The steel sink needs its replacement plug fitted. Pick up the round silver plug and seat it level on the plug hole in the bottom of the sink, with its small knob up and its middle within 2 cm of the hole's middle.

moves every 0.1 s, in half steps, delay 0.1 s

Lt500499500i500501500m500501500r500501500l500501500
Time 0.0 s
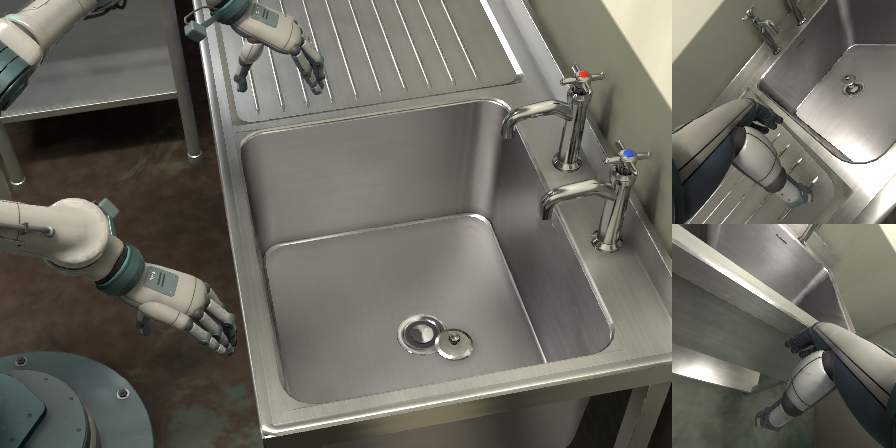C547 R446767448500600500600500493093t515490622i521603619m504605623r487605619l472601598e357669417 L474744544500600500400500507093t515510622i521397619m504395623r487394619l472398598e397735605

L506494493t500488500i500511503m500512500r500512500l500508504
L517486481
L533484465500502498500t500489500m500512500r500511500
L548488446499504496500t500488500i500508502m500511500r500510500l500505502
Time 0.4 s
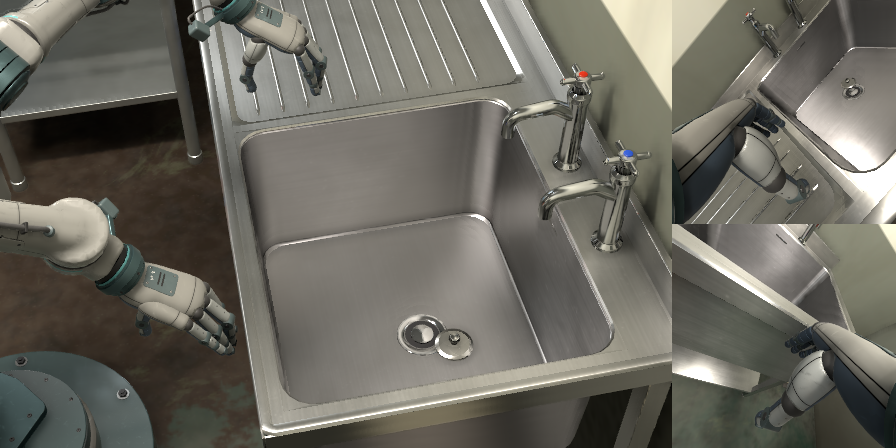C547 R446767448500600500600500493093t515490622i521603619m504605623r487605619l472601598e357669417 L477742542500600500400500507079t515500622i521406622m504405623r488405620l472405602e399732604

L559498434499504496500t500489500i500518501m500512500r500511500l500505502
L564510429499504496500t500490500m500512500r500511500l500505502
L567524427499506496500t500493500m500512500r500510500l501505502
L564534429499506494500t500495500i500507500m500511500r500511500l501506502
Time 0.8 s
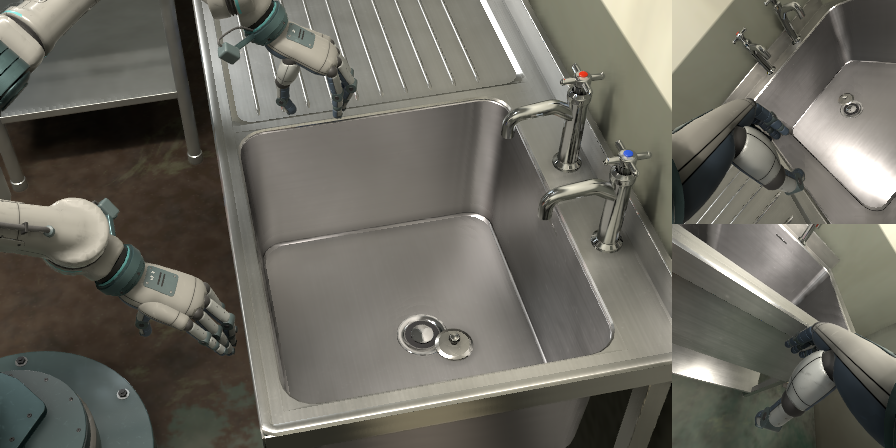C547 R446767448500600500600500493093t515490622i521603619m504605623r487605619l472601598e357669417 L490742527502600500401502511052t515488622i521423623m504419623r488417620l472411604e409719597

L564542429497504493500t500495500m500506500r500505500l500508502
L562548430497504493500t500495500m500504500r500506500l500510502
L559554434499504494500t500493500m500501500l500510502
L558558438499504496500t500496499i500505499m500503499e544496443
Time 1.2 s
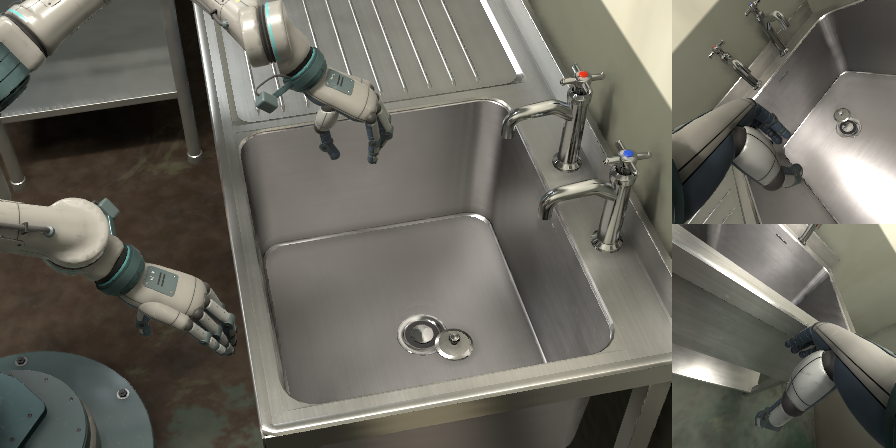C547 R446767448500600500600500493093t515490622i521603619m504605623r487605619l472601598e357669417 L504752512506600499401506514039t515482622i521428623m504427623r488426620l472421607e419711586

L556562439497506495500t500499500i500500499m500500499e545506441
L554566439497506493500t500495499i500503500m500502500e541510440
L553566443497504493500t500498500i500497500m500499500e540514437
L552570445499504496500e536520435
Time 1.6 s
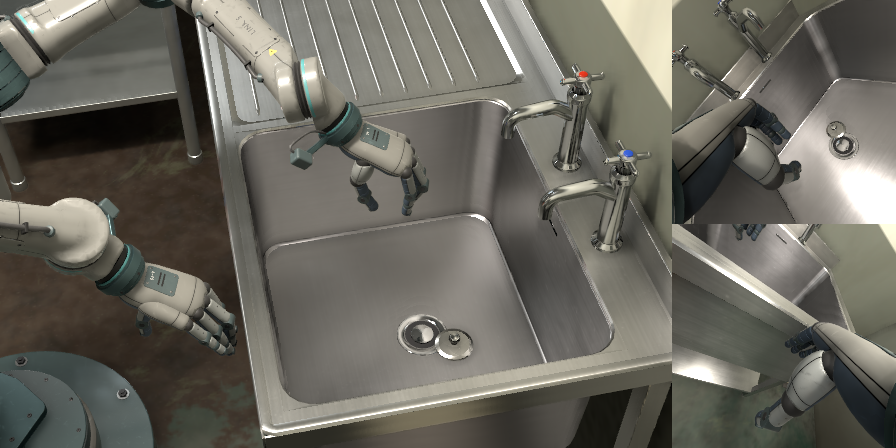C547 R446767448500600500600500493093t515490622i521603619m504605623r487605619l472601598e357669417 L516765499509600498402509518033t515477622i521430623m504429623r488428620l473426608e429710572

L550572446499504496500t500501500i500498500m500499500e535526430
L547574448499504494500e528532433
L547576448497504493500e527540428
L547578450497504493500e524546424
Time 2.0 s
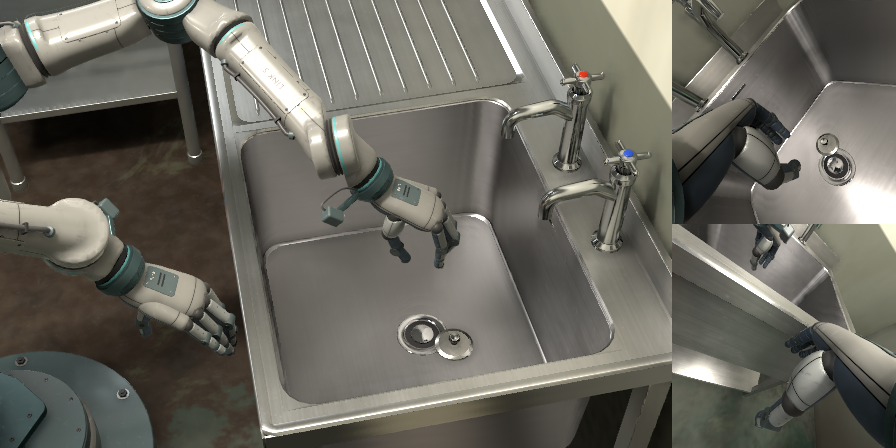C547 R446767448500600500600500493093t515490622i521603619m504605623r487605619l472601598e357669417 L527780488511599498403512521034t515477622i521428623m504428623r488428620l473426608e437716557

L542574454499504496500e518550426
L536564461499504496500
L527550472499502496500
L519536480499502496500
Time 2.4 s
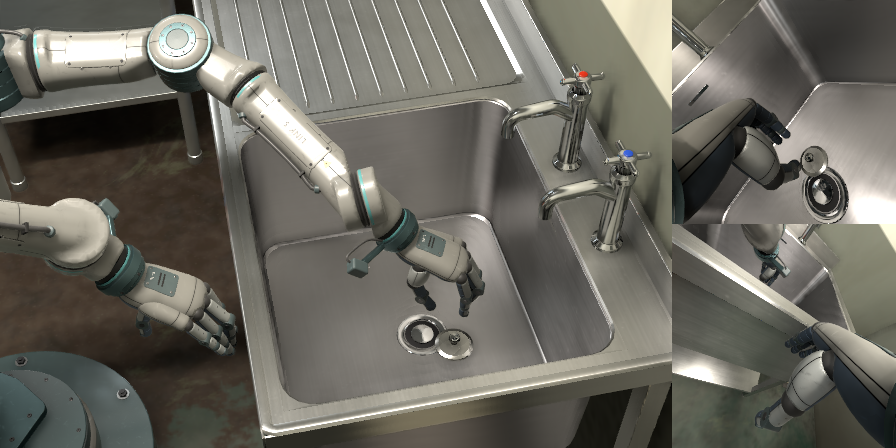C547 R446767448500600500600500493093t515490622i521603619m504605623r487605619l472601598e357669417 L535795478514599497404514524034t515477622i521428623m504428623r488428620l473426608e441726541

L513522489
hold
hold
hold
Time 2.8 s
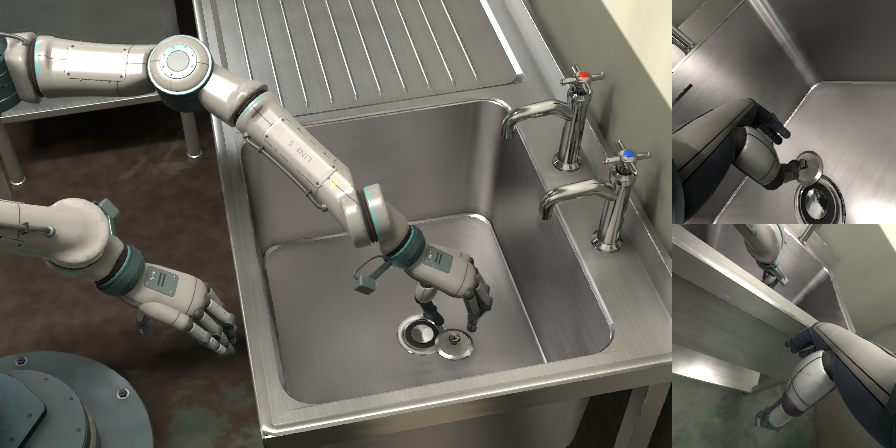C547 R446767448500600500600500493093t515490622i521603619m504605623r487605619l472601598e357669417 L537799476515599496404516524034t515477622i521428623m504428623r488428620l473426608e441730535

hold
L500502500
Re498500500 Le500490492
Le500478484
Le498474483
Le499476479
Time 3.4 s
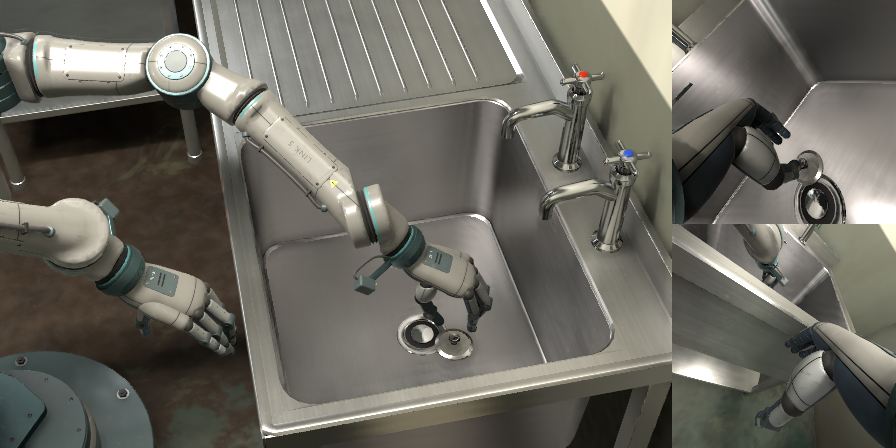C547 R446767448500600500600500493093t515490622i521603619m504605623r487605619l472601598e357669417 L537799476515599496404516524034t515477622i521428623m504428623r488428620l473426608e441728534

Le495474478
L500500502e496474474
Le495478476
Le496486481
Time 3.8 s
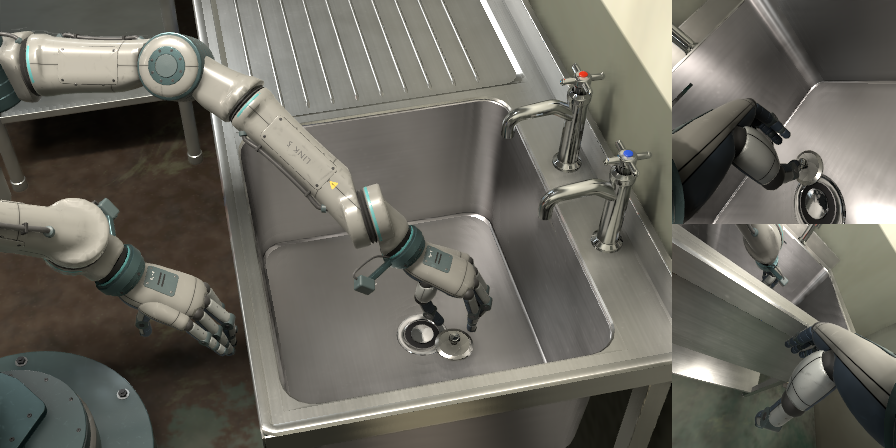C547 R446767448500600500600500493093t515490622i521603619m504605623r487605619l472601598e357669417 L537799476515599496404516524034t515477622i521428623m504428623r488428620l473426608e440722529

L502500500
hold
hold
hold
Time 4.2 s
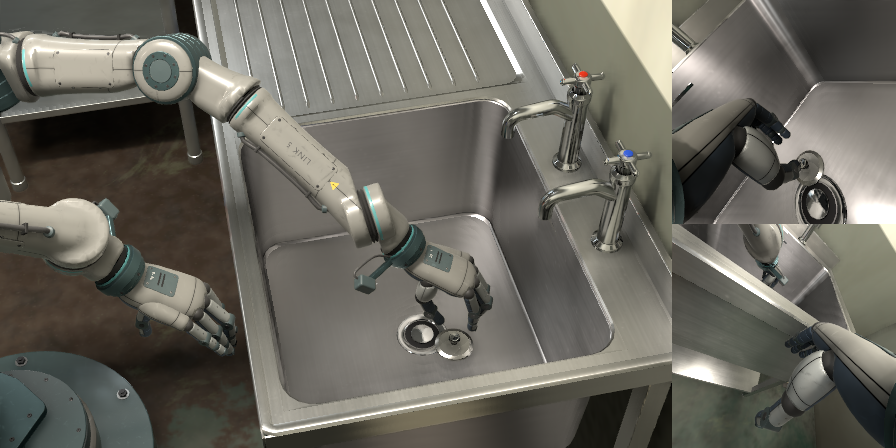C547 R446767448500600500600500493093t515490622i521603619m504605623r487605619l472601598e357669417 L538799476515599496404516524034t515477622i521428623m504428623r488428620l473426608e439721527

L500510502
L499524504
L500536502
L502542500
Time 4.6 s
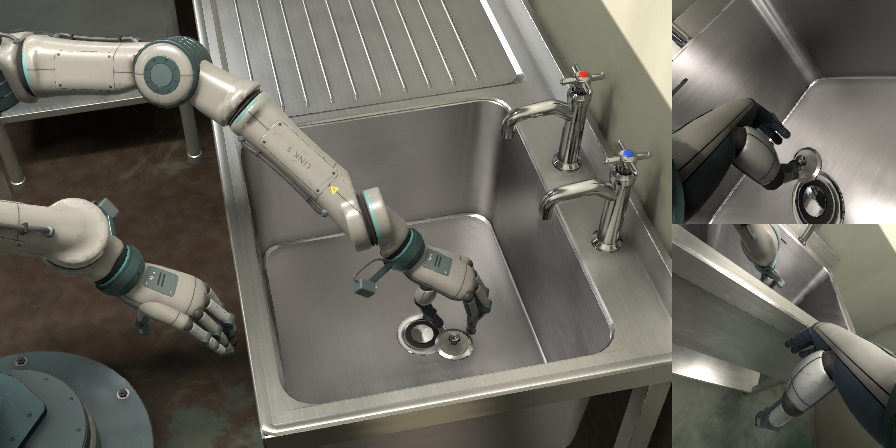C547 R446767448500600500600500493093t515490622i521603619m504605623r487605619l472601598e357669417 L537802477515599496404516524034t515477622i521428623m504428623r488428620l473426608e439722526

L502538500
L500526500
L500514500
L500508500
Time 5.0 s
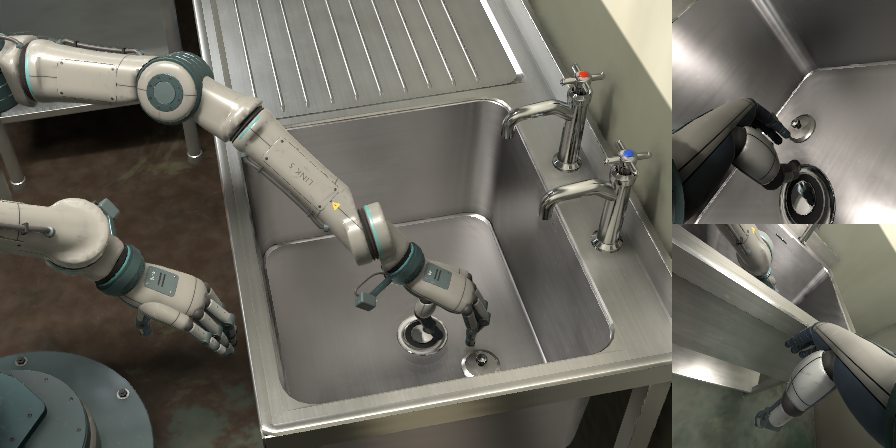C547 R446767448500600500600500493093t515490622i521603619m504605623r487605619l472601598e357669417 L537809477515599496404516524034t515477622i521428623m504428623r488428620l473426608e439727524

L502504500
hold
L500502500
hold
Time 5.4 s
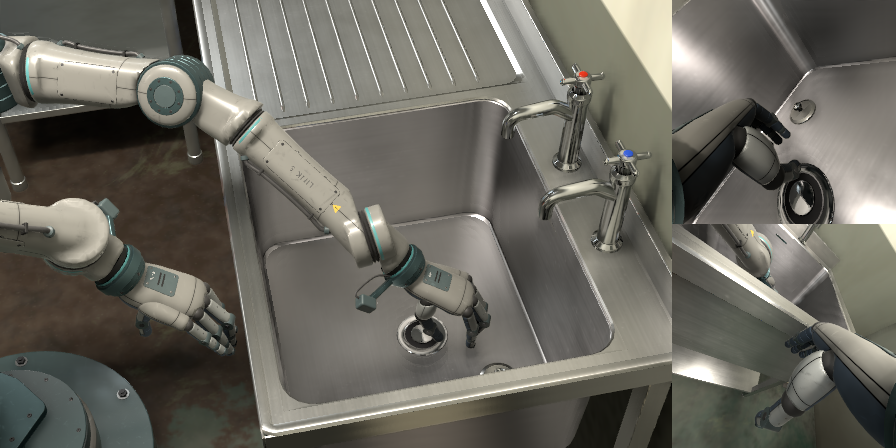C547 R446767448500600500600500493093t515490622i521603619m504605623r487605619l472601598e357669417 L538810477515599496404516524034t515477622i521428623m504428623r488428620l473426608e439729524

hold
L493490496503502507500t500503500i500497500m500497500r500497500l500497500
L483480492504504511500t500515500i500485500m500485500r500485500l500486497
L467478484506508518500t500518500i500483499m500483500r500482500
L453484474507512522500t500514500i500487500m500486500
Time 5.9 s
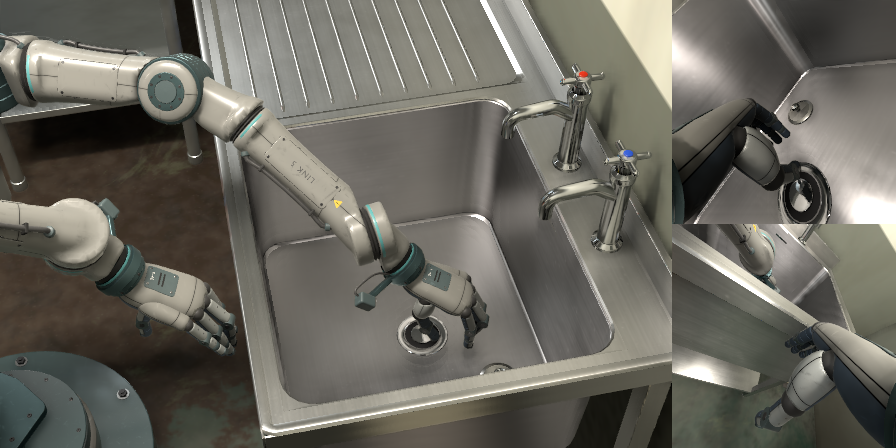C547 R446767448500600500600500493093t515490622i521603619m504605623r487605619l472601598e357669417 L536808476511599497404512526042t515481622i521424623m504424623r488424620l473422607e440727525

L449492471507512522500i500494500l499494498
L452496476508510520500
L463498483506508516500
L474500488504506511500
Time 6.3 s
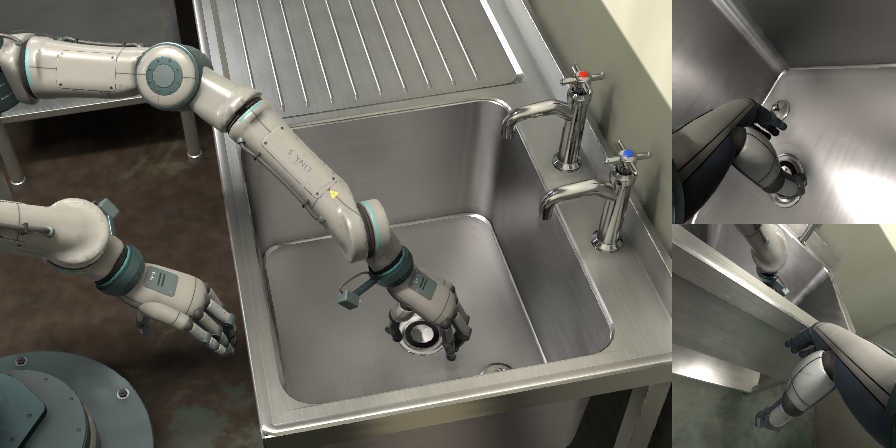C547 R446767448500600500600500493093t515490622i521603619m504605623r487605619l472601598e357669417 L525806471495600502406495534069t515494622i521410623m504410623r488410620l472410604e440724526

L485502492
hold
L500500500500500502500
hold
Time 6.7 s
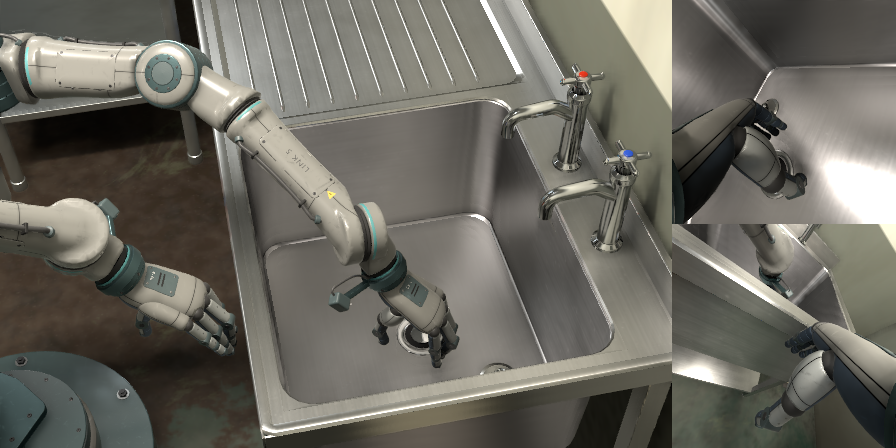C547 R446767448500600500600500493093t515490622i521603619m504605623r487605619l472601598e357669417 L521806469491599504407490536069t515495622i521410623m504410623r488410620l472409604e440724526

hold
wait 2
Lt504498501i500497499m500499500
Lt529483501i501485496m500490500r500496499
Lt551458489i503464484m500472496r499484497l498495498
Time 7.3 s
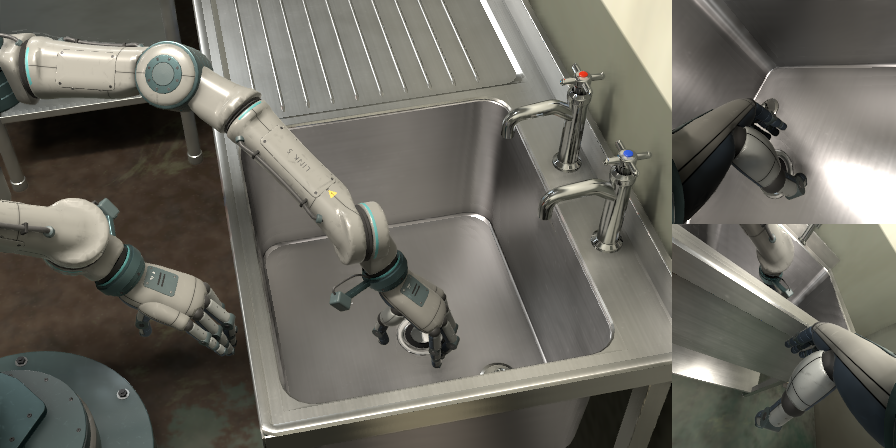C547 R446767448500600500600500493093t515490622i521603619m504605623r487605619l472601598e357669417 L521806469490599504407489536069t516494622i521410623m504410623r488410620l472409604e440724526

Lt552434471i505459476m500452484r497467488l493483490
Lt523423456i504467476m500455479r496462482l491477485
Lt494436458i503482484r496466477l491479483
Lt482462475i501494493m501488490l494484484
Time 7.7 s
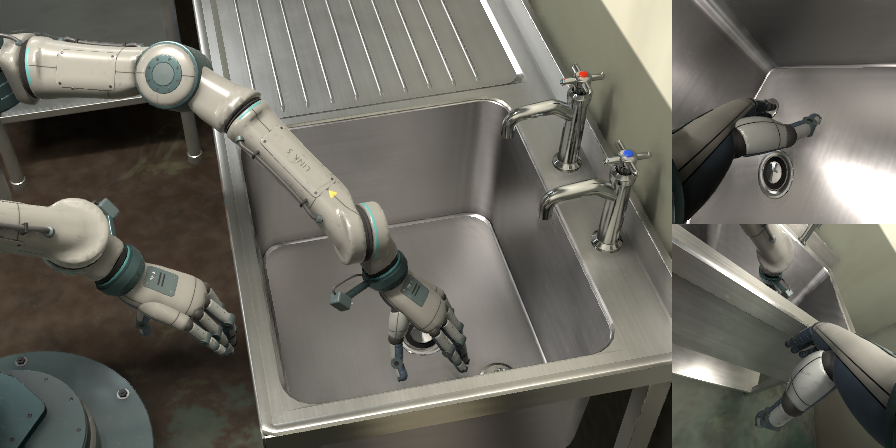C547 R446767448500600500600500493093t515490622i521603619m504605623r487605619l472601598e357669417 L521806469490599504407489536052t575435599i526368602m504366611r485380610l466395596e440724526

Li501496495m501493493r499489490
Lt492495499m500495495
L504504499m500496496
L511512498
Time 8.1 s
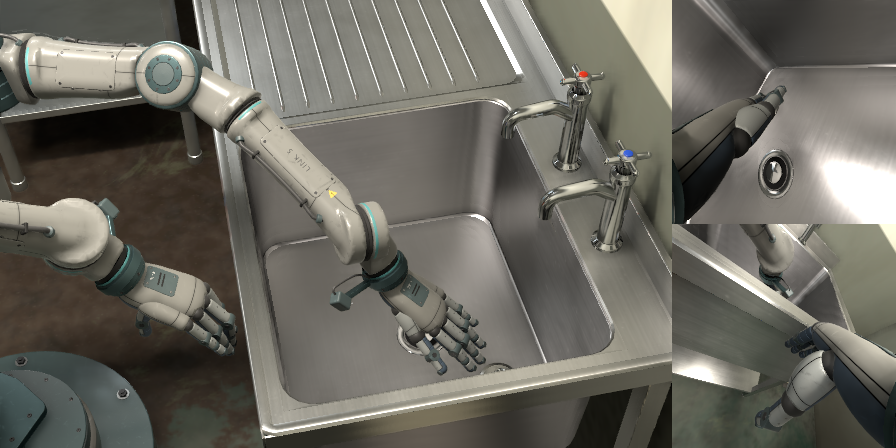C547 R446767448500600500600500493093t515490622i521603619m504605623r487605619l472601598e357669417 L521806469490599504407489536025t558397574i527361593m505352599r483359593l460379581e440724526

L513522497t498499500r500499499
L514528495t501500500r500500499
L509526496500498498500t500501500
L504522499t501501500m500500499
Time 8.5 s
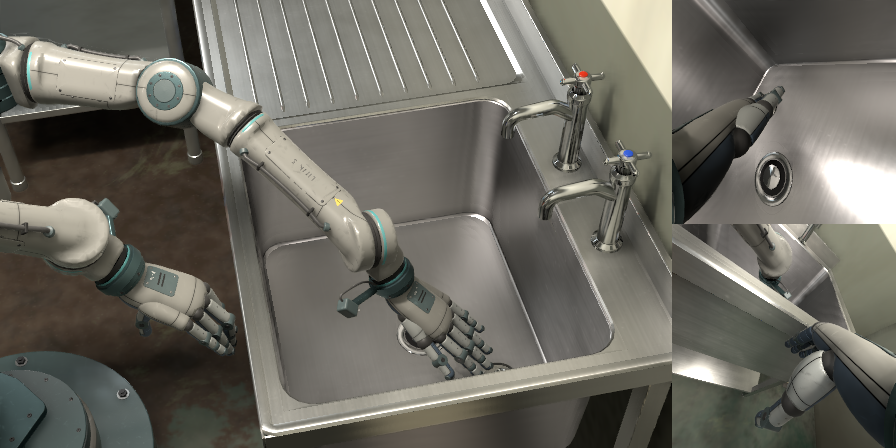C547 R446767448500600500600500493093t515490622i521603619m504605623r487605619l472601598e357669417 L524810468490599504408489536026t556396574i527360592m504350597r483358592l460379580e439730522

L502514500t499500500
L502508500m500500499
Lm500500501
L500504500
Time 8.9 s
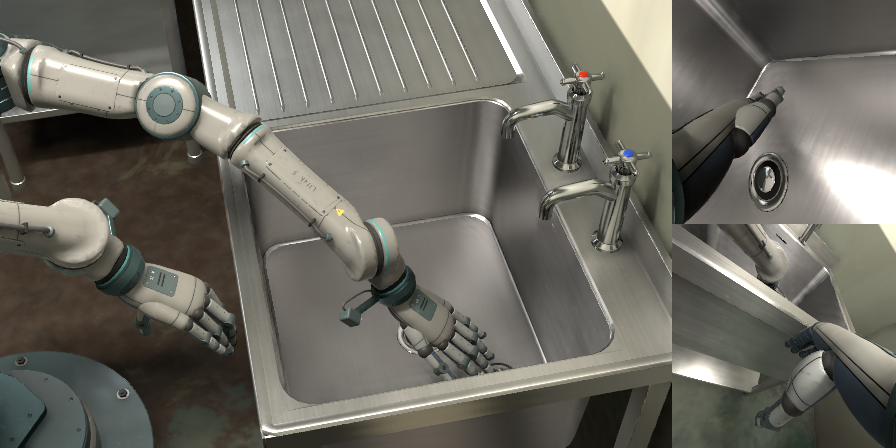C547 R446767448500600500600500493093t515490622i521603619m504605623r487605619l472601598e357669417 L524813468490599504407490535026t556396574i527360592m504350596r483359592l460379580e439734521

hold
Lr500500501
Lm500502502
Lm500502503
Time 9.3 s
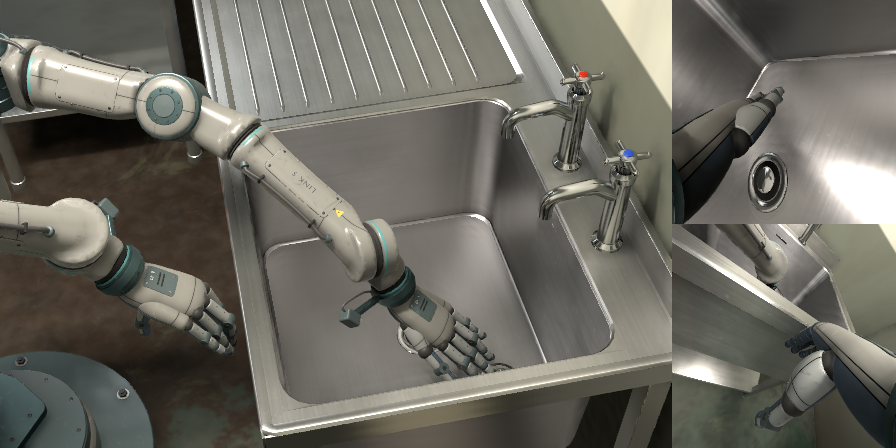C547 R446767448500600500600500493093t515490622i521603619m504605623r487605619l472601598e357669417 L525814468491600504407490535026t555396574i527360592m504350596r483358592l460379580e439734521

Lm500502502
L498502501m500501500r500500499
L494504501501500504500r500499499
L492504500501500506500r500500499
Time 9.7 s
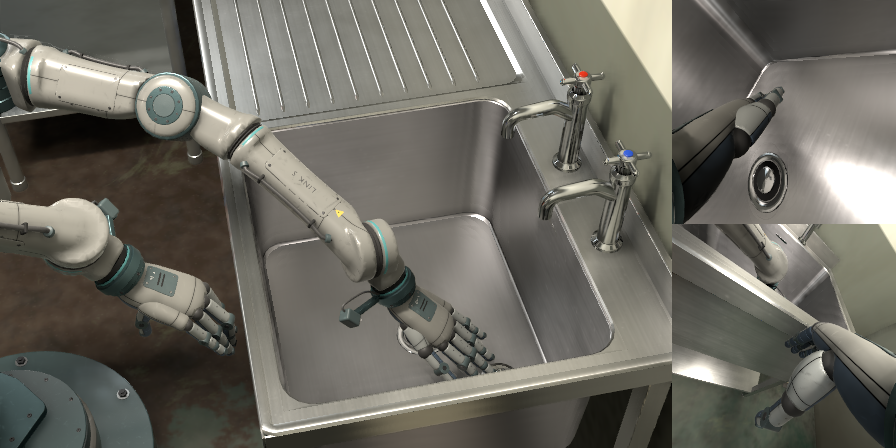C547 R446767448500600500600500493093t515490622i521603619m504605623r487605619l472601598e357669417 L525814468491600504407490535026t555396574i527360592m504350596r483359593l460379580e439733521

Lm500501501
L496504501m501501501r500501501
L491502502501500504500m501502502
L483498504503500507500m501504504
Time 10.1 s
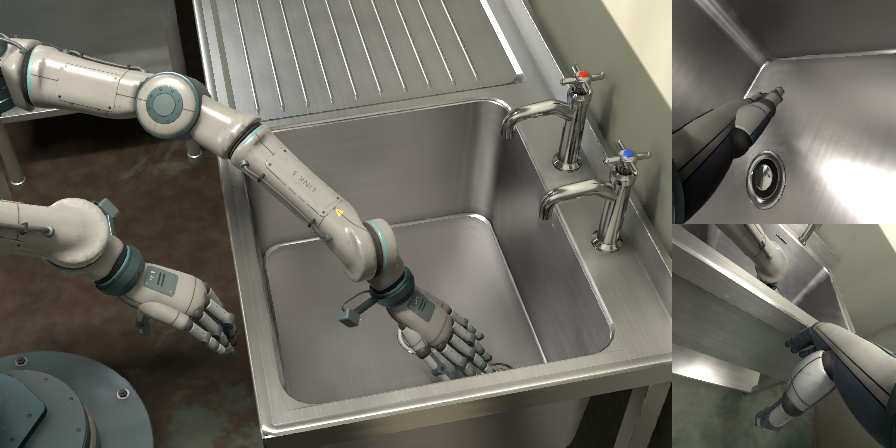C547 R446767448500600500600500493093t515490622i521603619m504605623r487605619l472601598e357669417 L523814468489599504407488535028t555396574i527360592m504347593r483359592l460379580e439733521

L478496505503500507500m500503504
L472494504504500509500m500501501
L466492504504500511500
L462492505504500511500
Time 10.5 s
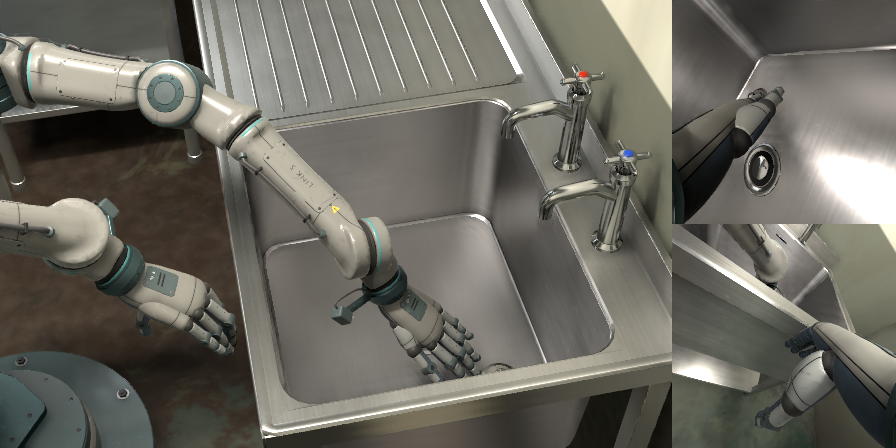C547 R446767448500600500600500493093t515490622i521603619m504605623r487605619l472601598e357669417 L519814469484599506408483535026t555396574i527360592m505351597r483359593l460379580e439729523

L461492507505500512500
L461492507505500514500
L461492507505500514500
L464492506505500512500
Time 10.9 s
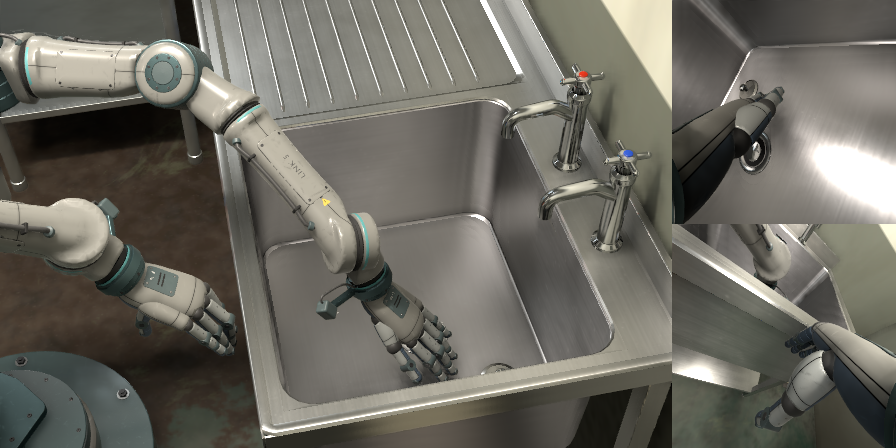C547 R446767448500600500600500493093t515490622i521603619m504605623r487605619l472601598e357669417 L510812470476597509410474534026t555396574i527360592m505351597r483359593l460379580e440723527

L464492504505502512500
L470494505504500511500
L478496505503500507500
L487496503501500504500
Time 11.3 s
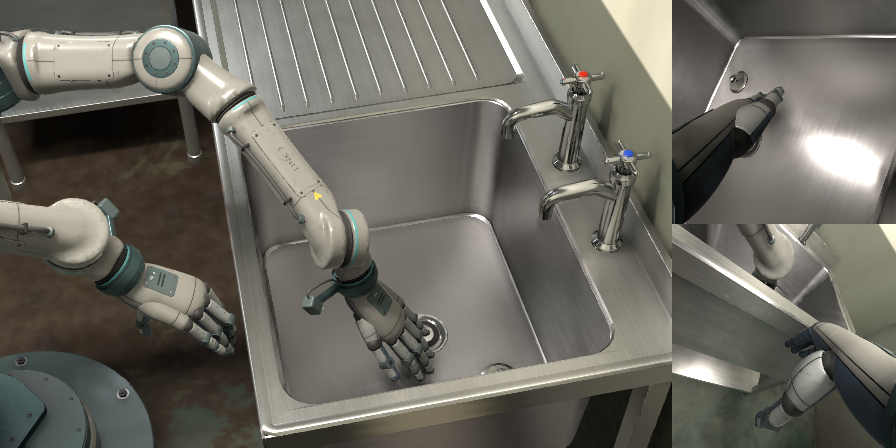C547 R446767448500600500600500493093t515490622i521603619m504605623r487605619l472601598e357669417 L502810472468594512412465534026t555396574i527360592m505351597r483359593l460379580e439719529

hold
hold
hold
hold
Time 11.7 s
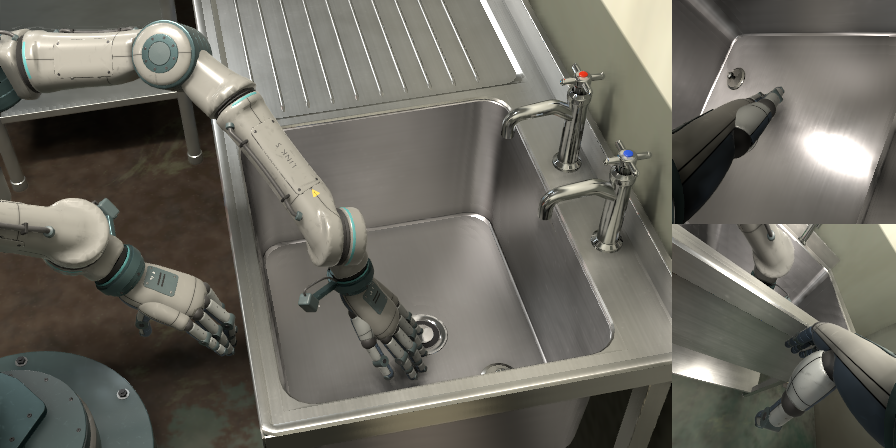C547 R446767448500600500600500493093t515490622i521603619m504605623r487605619l472601598e357669417 L500810472466593512413464533026t555396574i527360592m505351597r483359593l460379580e439718529

Le497490487
Le495484476
L500500500e492480471
Le489478469
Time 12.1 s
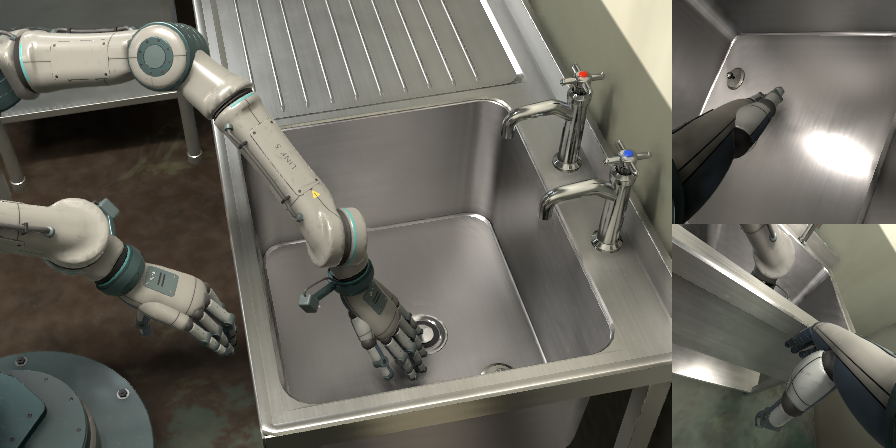C547 R446767448500600500600500493093t515490622i521603619m504605623r487605619l472601598e357669417 L500810472466593513413464534026t555396574i527360592m505351597r483359593l460379580e439716527

Le489480469
hold
L502498500
hold
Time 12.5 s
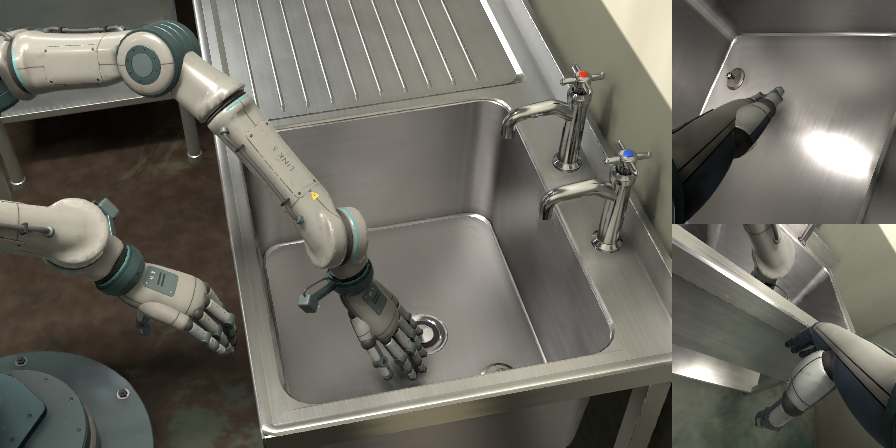C547 R446767448500600500600500493093t515490622i521603619m504605623r487605619l472601598e357669417 L500810472466593513413464534026t555396574i527360592m505351597r483359593l460379580e437712521

hold
hold
L509494498499500496500
L521486497498500489500
L540484495495500485500
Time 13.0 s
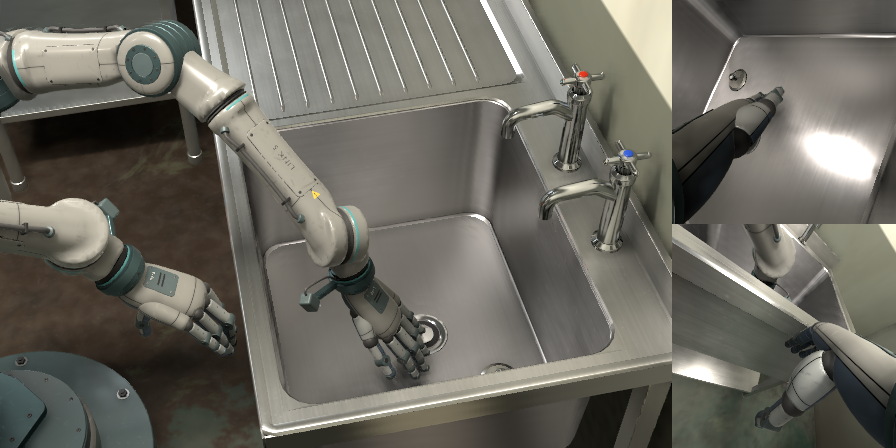C547 R446767448500600500600500493093t515490622i521603619m504605623r487605619l472601598e357669417 L502809472468594512412466534026t555396574i527360592m505351597r483359593l460379580e437712521

L553490492494500482500
L558502491492500482500
L558510491492502482500
L551520492494500484500
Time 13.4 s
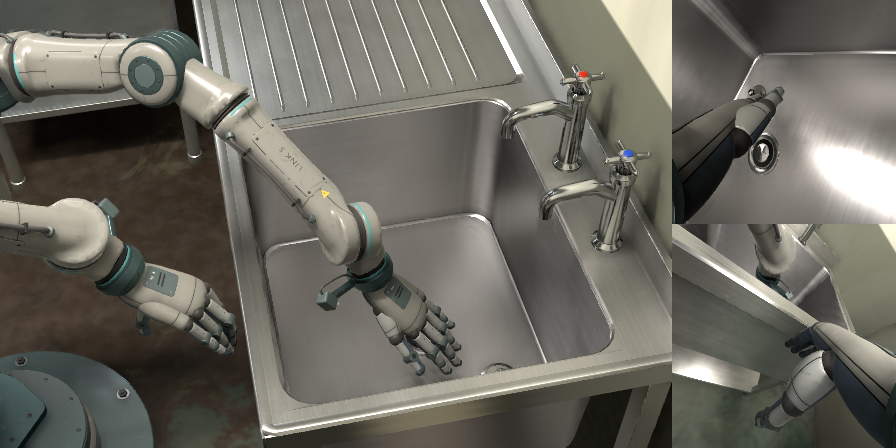C547 R446767448500600500600500493093t515490622i521603619m504605623r487605619l472601598e357669417 L514808470481598507409479535026t555396574i527360592m505351597r483359593l460379580e437715520

L545526492495500486500
L532528495496500489500
L521526497497500493500
L513520497
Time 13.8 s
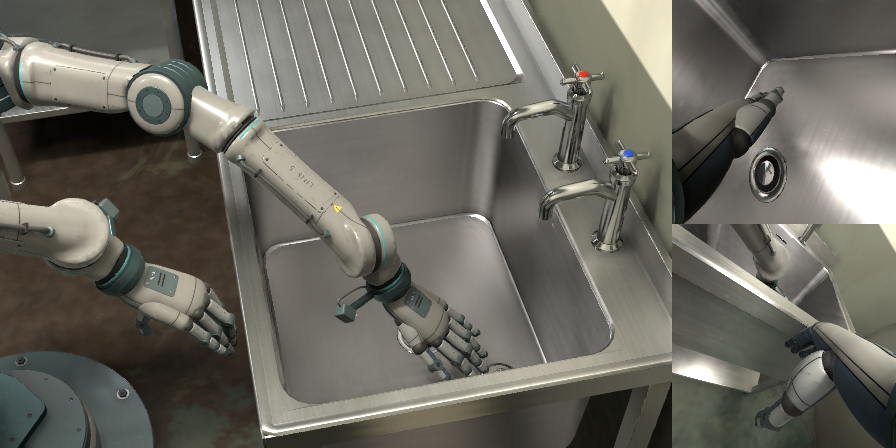C547 R446767448500600500600500493093t515490622i521603619m504605623r487605619l472601598e357669417 L523813469489599505407488536026t555396574i527360592m505351597r483359593l460379580e438726518

L507516497
L504508501
hold
hold
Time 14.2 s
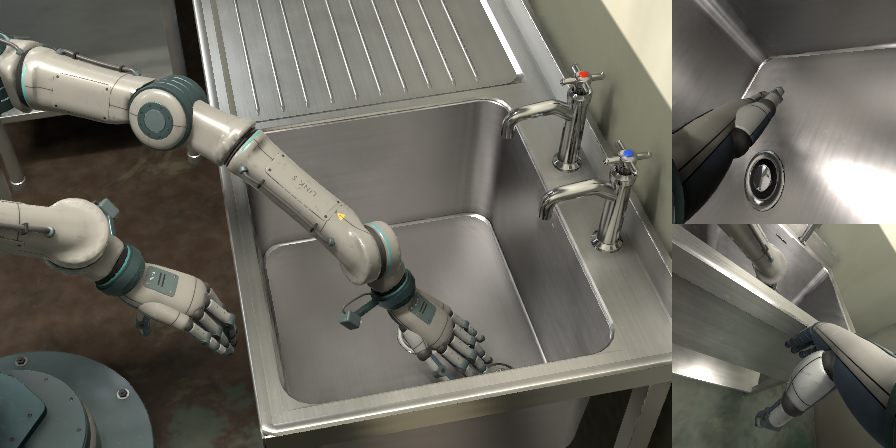C547 R446767448500600500600500493093t515490622i521603619m504605623r487605619l472601598e357669417 L524816469490599504407489536026t555396574i527360592m505351597r483359593l460379580e437732516

hold
L500502500
L500504500
L500504500
L500504500
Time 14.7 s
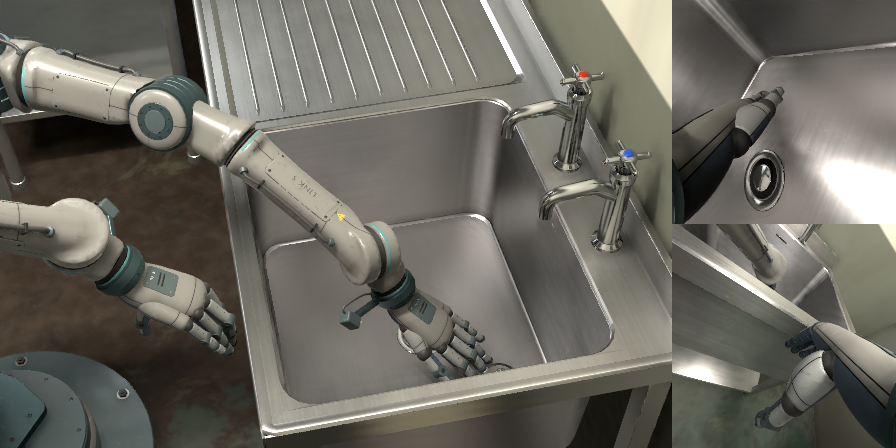C547 R446767448500600500600500493093t515490622i521603619m504605623r487605619l472601598e357669417 L524816469490599504407489536026t555396574i527360592m505351597r483359593l460379580e437732516

L500504500
L500506500m500499500
hold
L498504500500500500500m500501502
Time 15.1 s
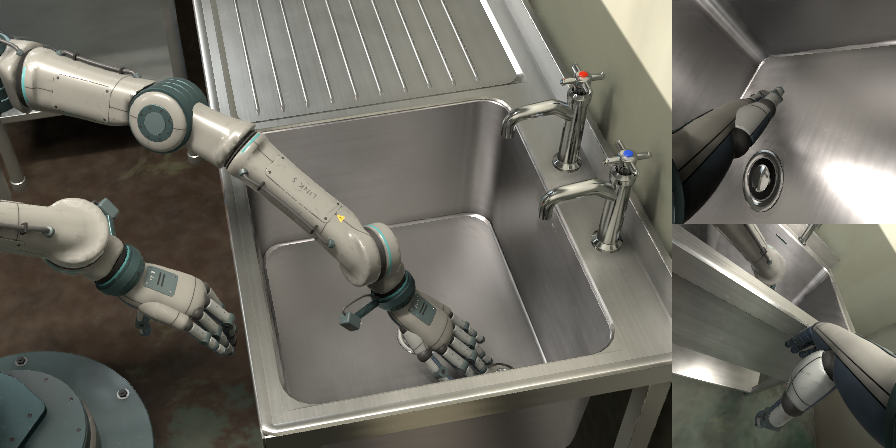C547 R446767448500600500600500493093t515490622i521603619m504605623r487605619l472601598e357669417 L524817469490599504407489536027t555396574i527360592m505349595r483359593l460379580e437733516

hold
L500502500
Lm500503503
hold
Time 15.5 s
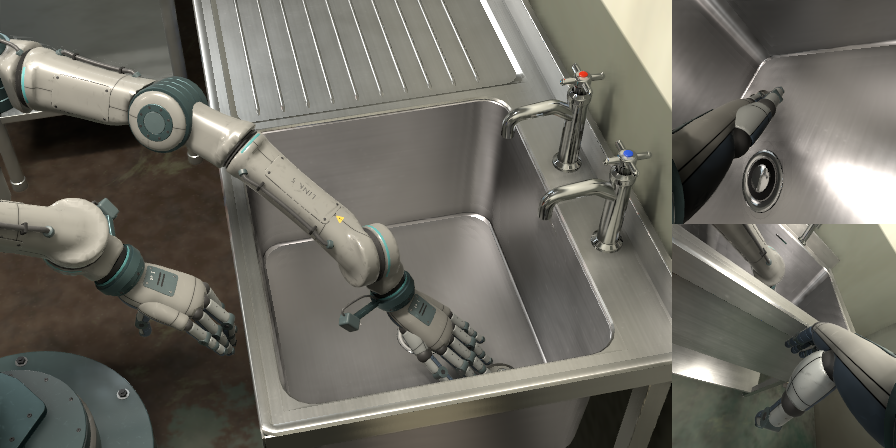C547 R446767448500600500600500493093t515490622i521603619m504605623r487605619l472601598e357669417 L524817469491600504407490536026t555396574i527360592m504349596r483359593l460379580e437733516

Lm500502502
L498506500
L496504501
L491502502501500504500
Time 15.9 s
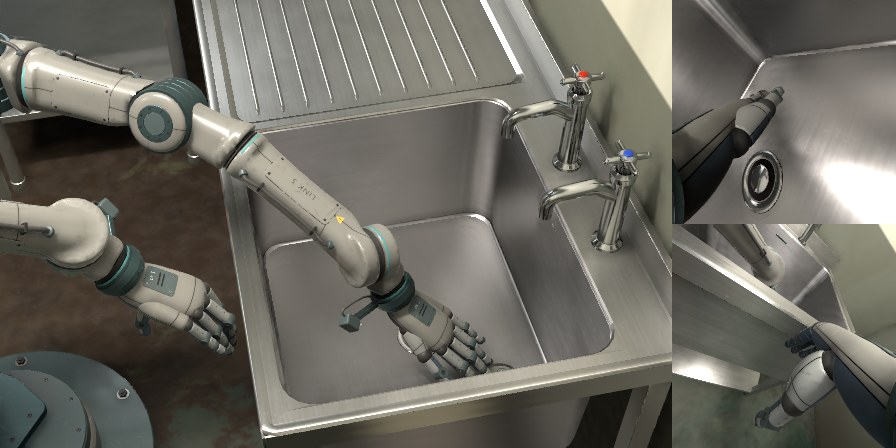C547 R446767448500600500600500493093t515490622i521603619m504605623r487605619l472601598e357669417 L524817468491600504407490536027t555396574i527360592m504349595r483359593l460379580e437733516

L487500503501500506500
L481500504503500507500
L474498504504500509500
L468498505504500511500m501504505
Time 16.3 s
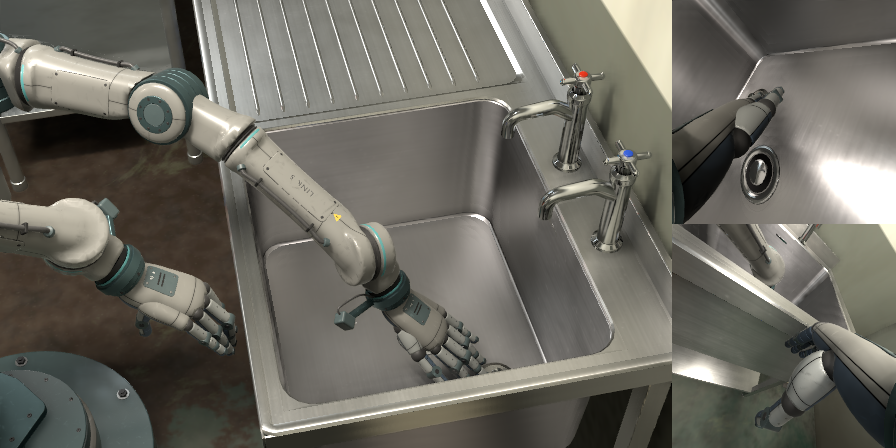C547 R446767448500600500600500493093t515490622i521603619m504605623r487605619l472601598e357669417 L521817469488599505407487536027t555396574i527360592m504348594r483359593l460379580e438729517

L465496508504500511500
L461496507505500514500m501505506
L461496507507500514500m501506507
L461496507507502514500
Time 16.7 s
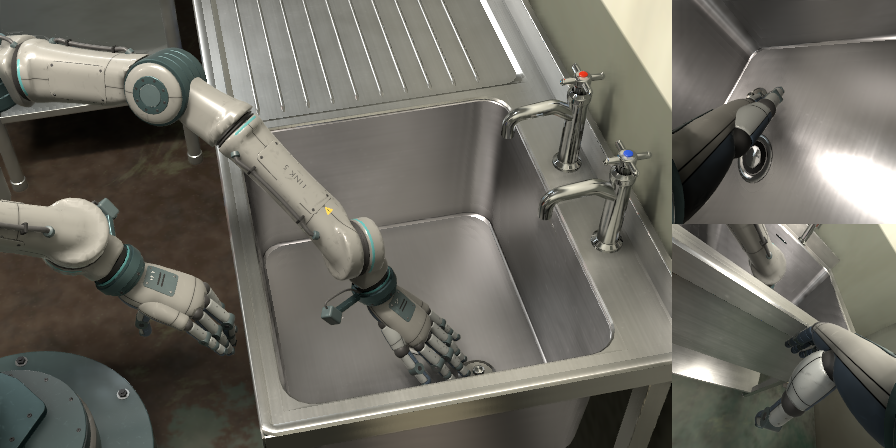C547 R446767448500600500600500493093t515490622i521603619m504605623r487605619l472601598e357669417 L514815470481598507409480535028t555396574i527360592m504347592r483359593l460379580e438722518

L459496507505502514500m501508510
L459496507505500515500
L462496505506500516500m501509511
L464496506506500516500m501508510
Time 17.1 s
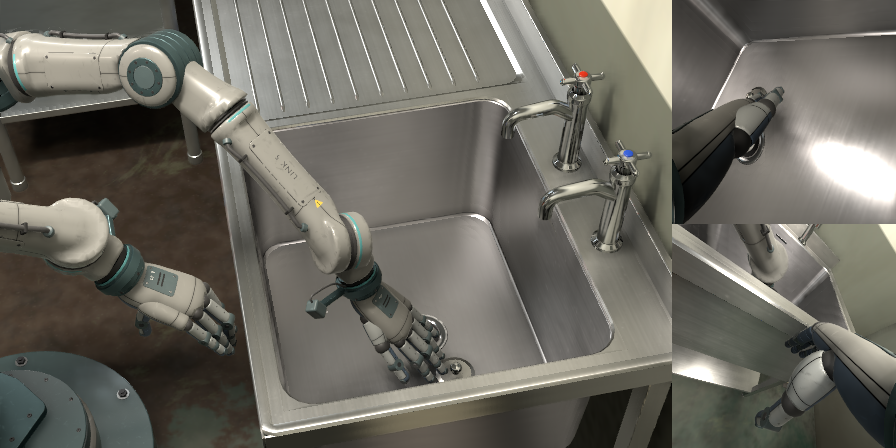C547 R446767448500600500600500493093t515490622i521603619m504605623r487605619l472601598e357669417 L506813472474596510410472535028t555396574i527360592m504347593r483359593l460379580e437715520

L468498505505500514500m501509511
L474500506504500511500m501510512
L483502504m501509511
L491504502503500507500
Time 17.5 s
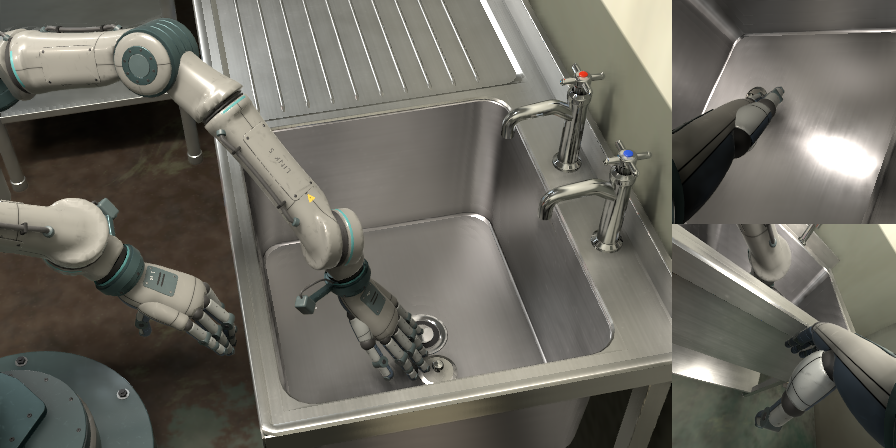C547 R446767448500600500600500493093t515490622i521603619m504605623r487605619l472601598e357669417 L500811472469594512412467534027t555396574i527360592m505348595r483359593l460379580e436711520

hold
Lm500509510
hold
L500494500501500502500
L500478500503502507500
